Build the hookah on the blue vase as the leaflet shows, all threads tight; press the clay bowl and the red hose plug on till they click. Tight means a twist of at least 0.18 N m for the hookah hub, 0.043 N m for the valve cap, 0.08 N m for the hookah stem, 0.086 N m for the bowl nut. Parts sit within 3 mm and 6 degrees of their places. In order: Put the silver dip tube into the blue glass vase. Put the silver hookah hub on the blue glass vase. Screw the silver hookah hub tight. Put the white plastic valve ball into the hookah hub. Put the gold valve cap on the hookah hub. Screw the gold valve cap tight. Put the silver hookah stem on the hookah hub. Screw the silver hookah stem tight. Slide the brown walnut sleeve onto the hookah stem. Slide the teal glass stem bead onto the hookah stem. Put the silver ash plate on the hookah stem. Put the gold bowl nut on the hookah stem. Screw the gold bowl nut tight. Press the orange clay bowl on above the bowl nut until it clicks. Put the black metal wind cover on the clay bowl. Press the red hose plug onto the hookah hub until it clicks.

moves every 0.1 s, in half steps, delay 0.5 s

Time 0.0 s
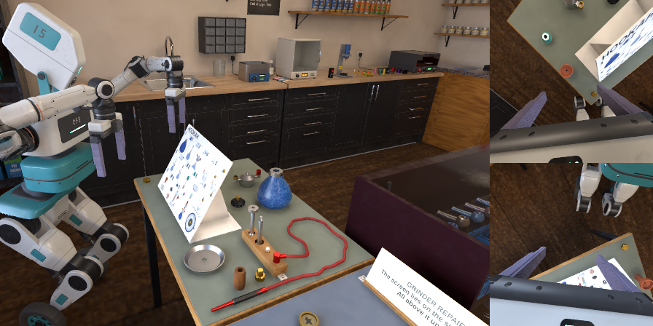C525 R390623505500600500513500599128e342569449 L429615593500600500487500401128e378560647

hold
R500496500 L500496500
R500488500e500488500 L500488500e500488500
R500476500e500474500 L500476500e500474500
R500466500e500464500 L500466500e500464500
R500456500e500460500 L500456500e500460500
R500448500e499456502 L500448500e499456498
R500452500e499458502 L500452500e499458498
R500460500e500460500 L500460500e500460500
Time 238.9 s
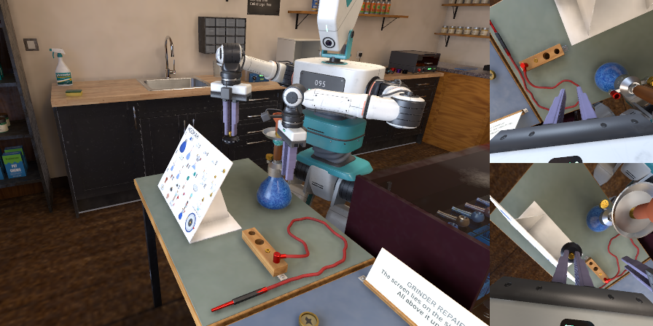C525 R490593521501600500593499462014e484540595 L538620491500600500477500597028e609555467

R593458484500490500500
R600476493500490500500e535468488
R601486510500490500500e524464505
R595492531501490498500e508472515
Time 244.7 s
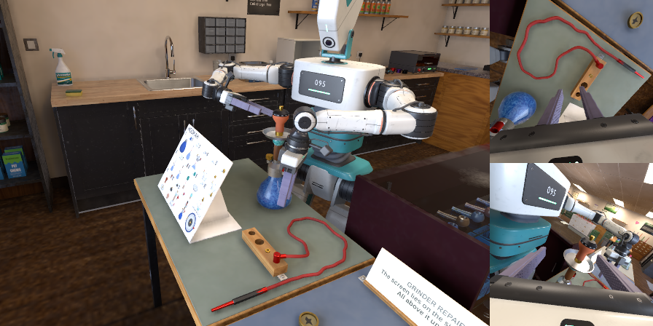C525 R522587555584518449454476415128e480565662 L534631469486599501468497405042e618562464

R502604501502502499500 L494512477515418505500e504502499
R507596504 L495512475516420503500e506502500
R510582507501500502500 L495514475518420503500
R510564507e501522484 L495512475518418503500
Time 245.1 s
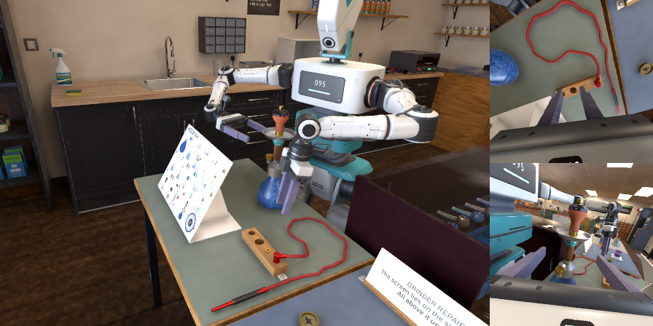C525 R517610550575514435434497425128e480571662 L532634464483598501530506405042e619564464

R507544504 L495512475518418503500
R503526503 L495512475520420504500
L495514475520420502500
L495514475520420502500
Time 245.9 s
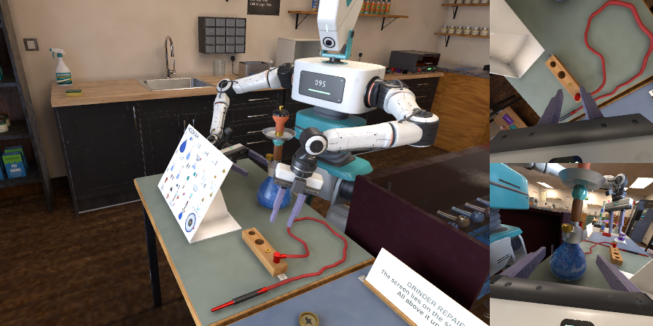C525 R518643551573515433432500427128e480585653 L530640453476597502597524501042e620567464

L495518475524422503500
L496518478522430503500
L498518480518440501500
L498518487514456502500
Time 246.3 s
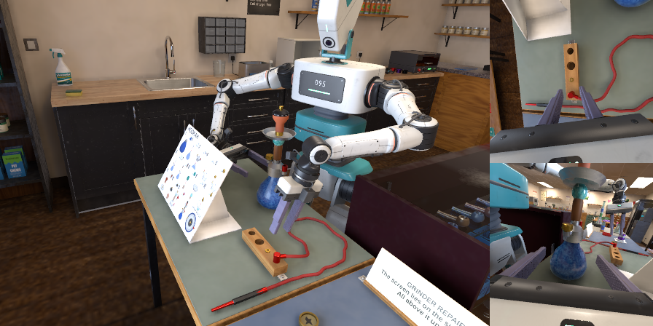C525 R518643551573515433432500427128e480585653 L529643447473596502577520561042e620569464

L498520493508476500500
L499516496504490501500
hold
L500502500500500500500
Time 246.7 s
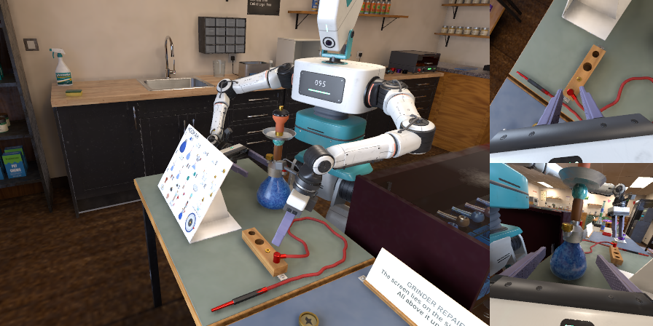C525 R518643551573515433432500427128e480584653 L528647442469595503530507595042e619572465

hold
hold
hold
R511502491
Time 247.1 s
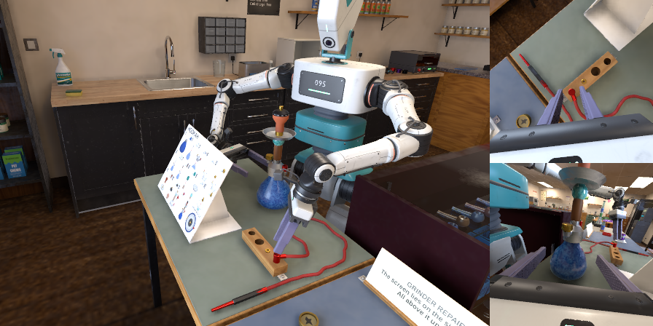C525 R518643551573515433432500427128e480584653 L528651440468595503508500600042e618574465

R523506480500498500500
R538508466
R548510454 L500502500
R556512446 L502512501500498500500
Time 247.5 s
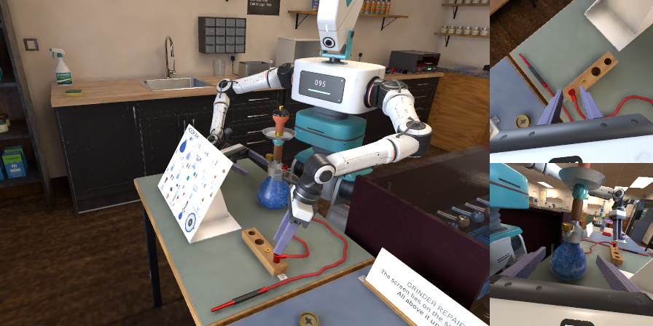C525 R518643551573515433432500427128e480584653 L528651440468595503508500600042e618574465

R559512445 L504524499
R552510453e500520458 L504538499
R543508463 L502544499
R530508471 L500538500
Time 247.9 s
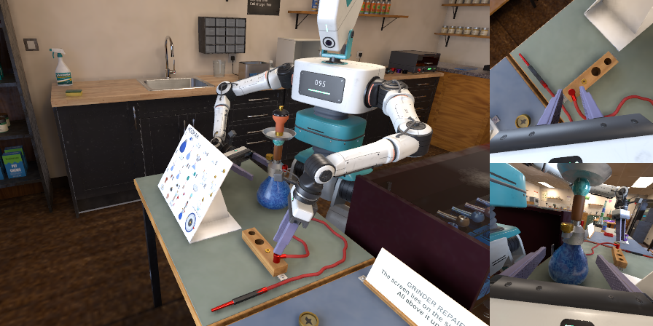C525 R524644546573515434433500426128e480587650 L528651440468595503508500600042e618574465

R520506481 L500526500
R511502491 L500514500
hold
hold
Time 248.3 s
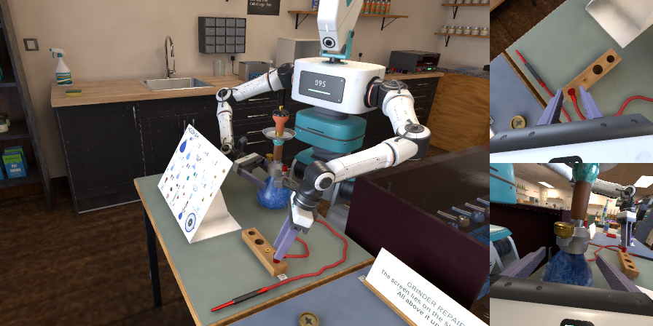C525 R536647534573515434433500426128e480593641 L528657440468595503507500600042e618576466

R500500500500500500460 L500498500498500499460
R500500500500500500460 L500498500500500500460
R500500500500500500460 L500500500500500500460
R500500500500500500460
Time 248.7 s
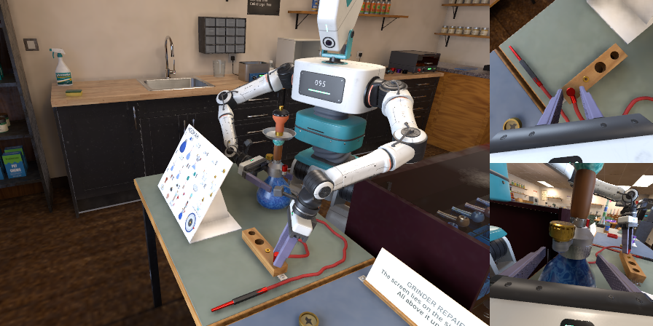C525 R540648531573515433433500426128e481595637 L528662440468595502507500600042e617579467

R499500502500500500478 L500500500500500500462
hold
hold
hold
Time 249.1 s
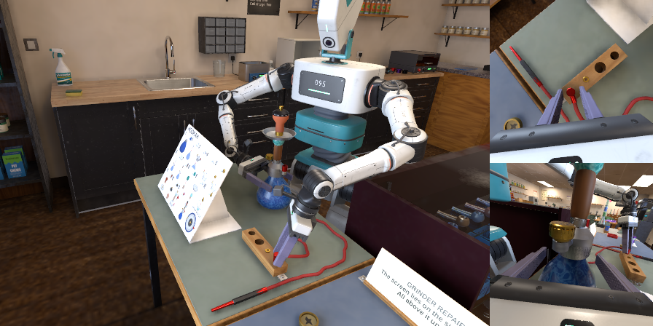C525 R540648531573515433433500426113e481595637 L528662440468595502507500600042e617579467

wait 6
L500484500
L499466502
L500446508500504500500
L502434521501510498500
L502434547499522496500
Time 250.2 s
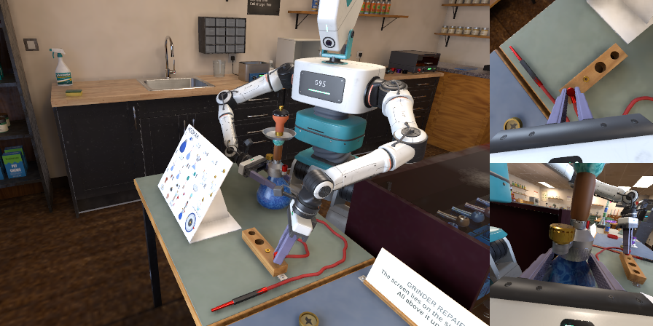C525 R541647531573514434433500426086e481595637 L528662440468595502507500600019e617579467

L503442572497532495500e511464493
L504448591498540493500
L505450600500546494500
L506452604502548494500
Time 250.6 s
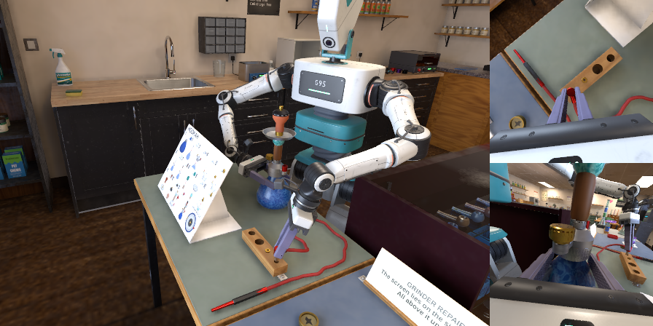C525 R541647531573514434433500426086e481595637 L528655441468595502508500600019e619576466

L506454604501548496500
L504454604503548497500
L504454604503548497500
L504454604504546499500
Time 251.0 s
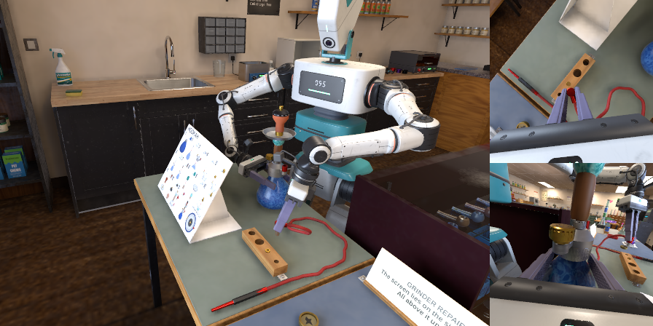C525 R541647531573514434433500426086e480595637 L529642455472596507530502595019e621569464

L506454604504546501500
L506454604506548502500
L504458602506546502500
L501466592506540502500
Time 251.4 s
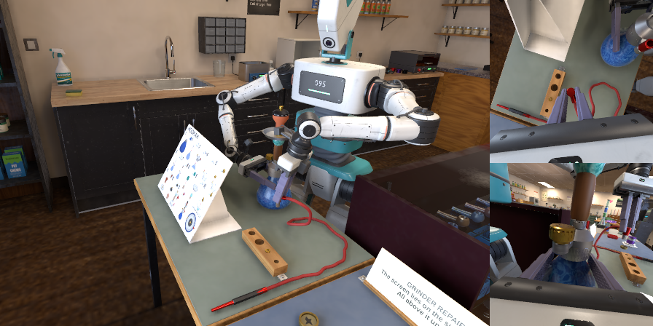C525 R541647531573514434433500426086e480595637 L530631478479597516562501578019e619565464

L501478578506534502500
L501496552506522502500
L499510529504510501500
L500512513
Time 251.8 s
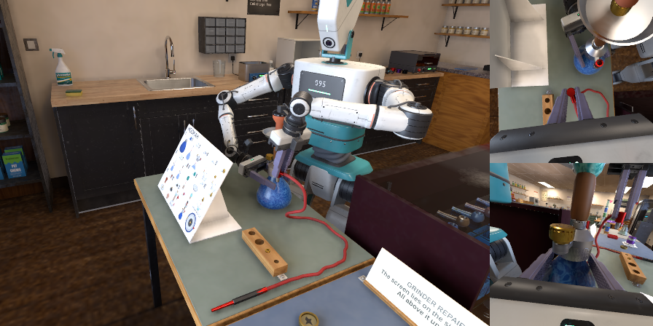C525 R541647531573514434433500426086e480595637 L532621501486596524586500551019e613562465

hold
hold
L498500499
L500500500
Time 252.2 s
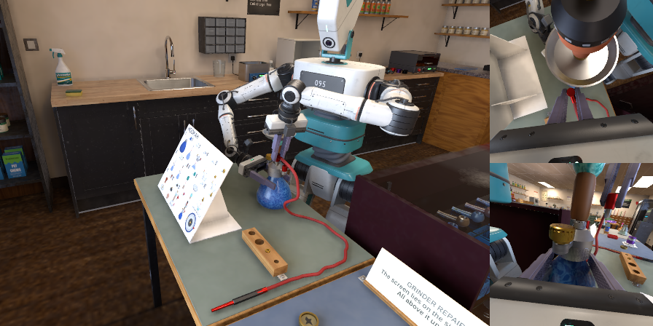C525 R541647531573514434433500426086e480595637 L532616518492595530596500527019e606561468

L509500505
L518500510
L528498513
L531498514
L526500512
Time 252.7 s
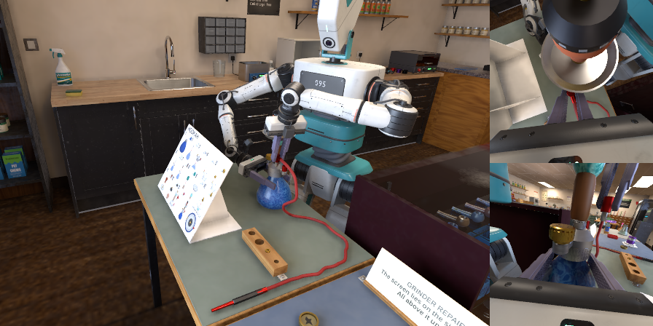C525 R541647531573514434433500426086e480595637 L532617520492595531597500526019e605562468

L518500510
L511500505
hold
hold
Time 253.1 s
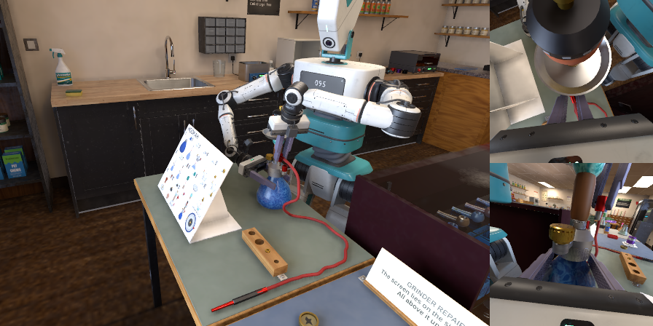C525 R541647531573514434433500426086e480595637 L536617522492595531597500526019e608562467

hold
hold
L500506500
L500514500
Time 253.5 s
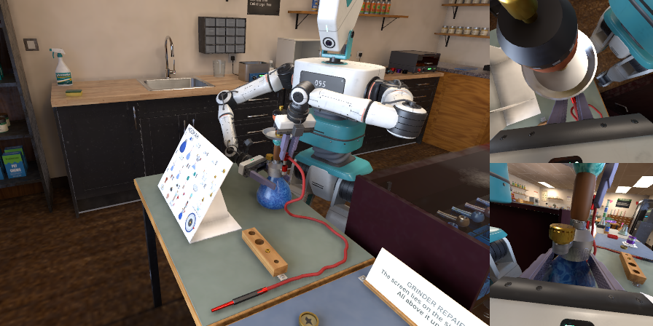C525 R541647531573514434433500426086e480595637 L540617524492595531597500526019e611562466

L500516500
L498512499
L500506500
hold
hold
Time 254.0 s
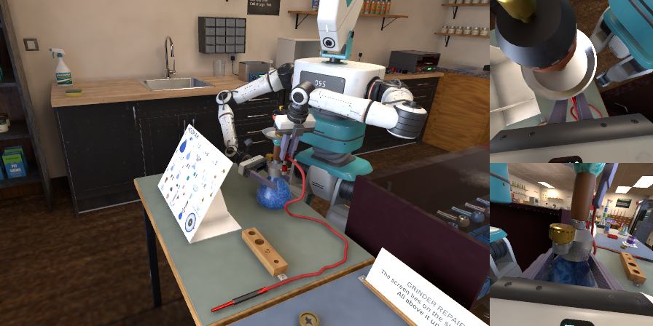C525 R541647531573514434433500426086e480595637 L540618524492595531597500526019e611562466

L500510500
L500520500
L498522499
L498520499
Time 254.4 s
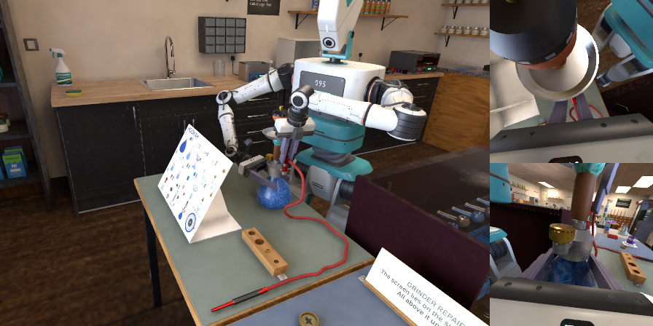C525 R541647531573514434433500426086e480595637 L540620524492595531597500526019e611563466

L500522500
L500530500
L500534500
L498538499
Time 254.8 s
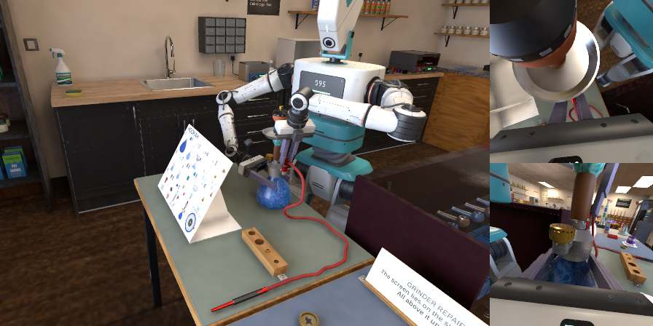C525 R541647531573514434433500426086e480595637 L540622524492595531597500526019e611564466

hold
hold
hold
L498522499
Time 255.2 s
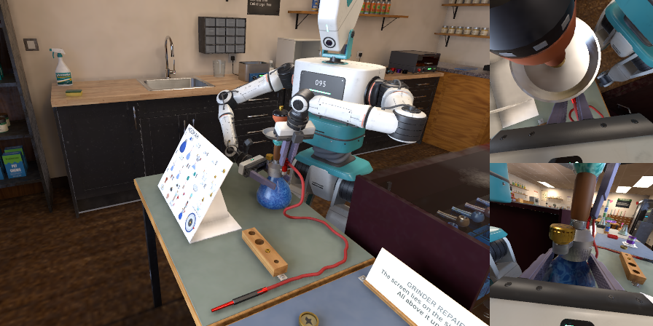C525 R541647531573515434433500426086e480595637 L540623524491595531597500526019e611565466

L498510499
L498502499
L498498499
hold
L498496499
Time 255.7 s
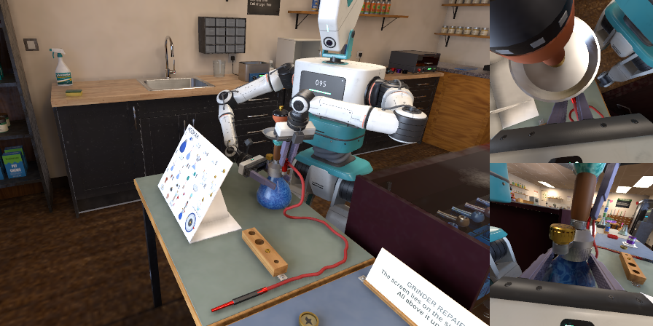C525 R541647531573515434433500426085e481595637 L540623524491594532597500526019e611565466

Le498488499
hold
hold
R498508501502500501540 L498498499500500500517
R498508501502500501540
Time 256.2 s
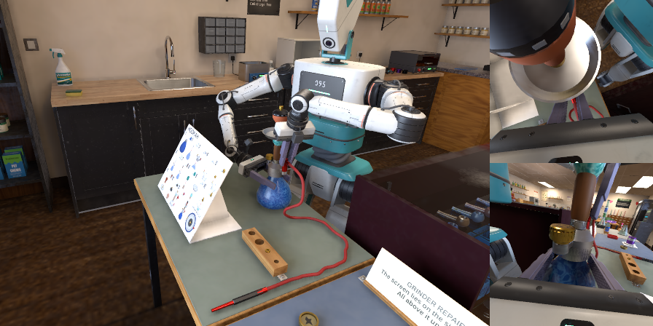C525 R541647531573514434433500426085e480595637 L540623524492595531597500526019e611565466

R498508501502500501540
R498508501502500501540
R500500500500500500522 L502500501
hold
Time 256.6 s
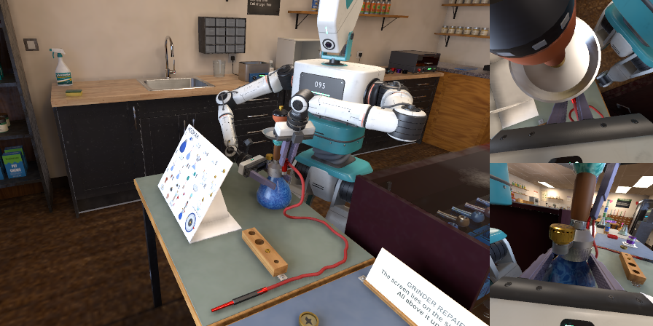C525 R541647531573514434433500426085e480596637 L540623524492595531597500526019e611564466

R498500501 L502500499
R489498509 L502488494
R478496518 L503476490
R465492531 L507464477
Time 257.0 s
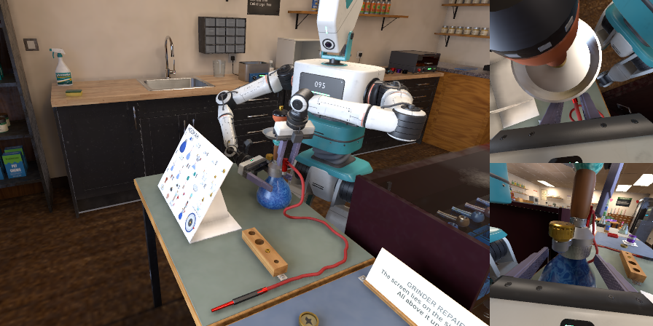C525 R540648531573515434433501426126e480595637 L540623524491595531597500526036e611563466

R454492540 L513458464
R446490548 L518462455
R442488551 L520468454
R447490549e499474531 L517478463501500498500
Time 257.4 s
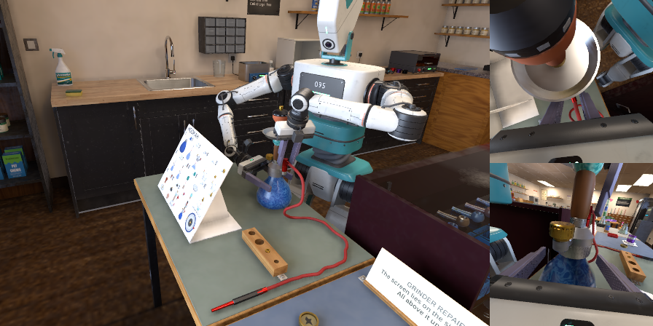C525 R539648532573515434433500426128e480595638 L540622523492595531597500526036e611563466

R454490542 L510486476
R465494531 L504494489
R480496519 L501498496
R491498510
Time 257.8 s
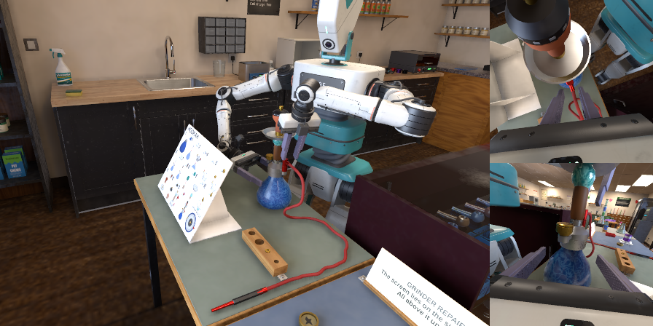C525 R530646540573516434433500426128e480591646 L543613516491595531597500526036e617560465

L500500500
hold
hold
hold
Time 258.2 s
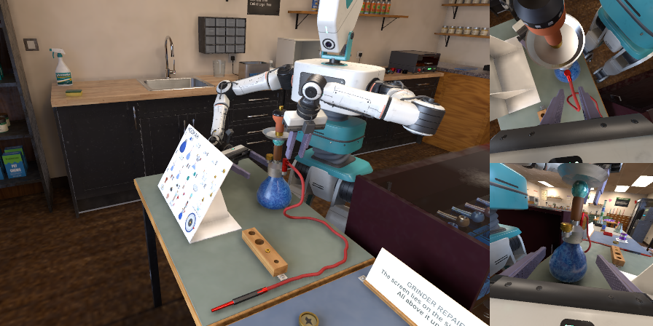C525 R519643550573515434433500426128e480586652 L545610510492595532597500526036e620558464

hold
hold
hold
hold
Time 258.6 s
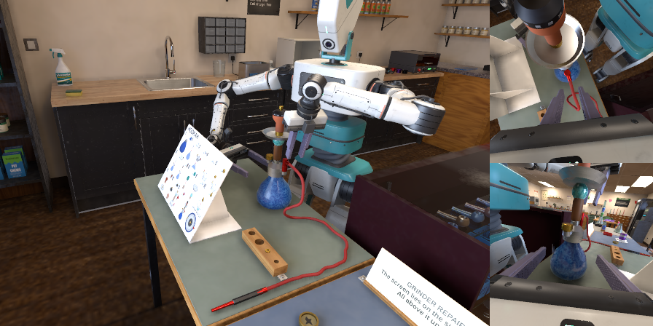C525 R518643551573515434433500426128e480585653 L545609510492595532597499526036e620558464

hold
hold
hold
hold
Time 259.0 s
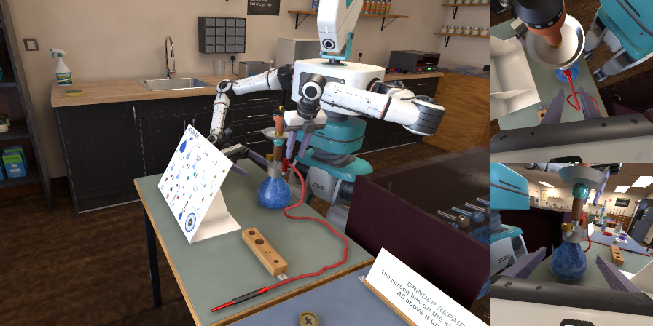C525 R518643551573515434433500426128e480585653 L545609510492595531597500526036e620558464

hold
hold
hold
hold
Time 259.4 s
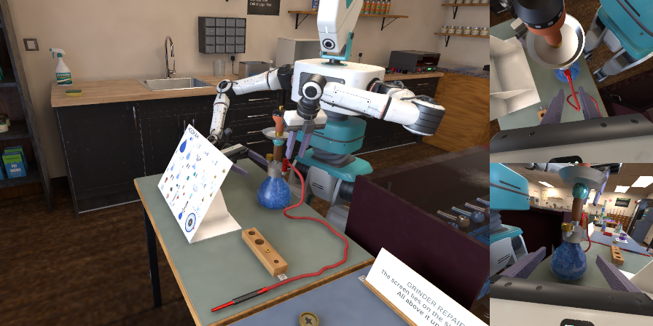C525 R518643551573515434433500426128e480585653 L545609510492595531597499526036e620558464

done
